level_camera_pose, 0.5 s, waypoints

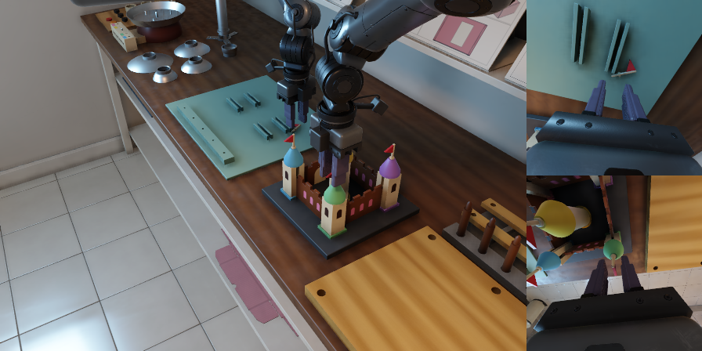R 112 578 740, 0 100 0, 52 0 -85, 27. L 63 692 1135, 0 100 0, 82 0 58, 32. Base. Camera 748, -2 61 79, 100 4 0
R528644435500600500552500415027 L516673534500600500582500558032 B500500500

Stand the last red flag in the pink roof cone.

L516682534
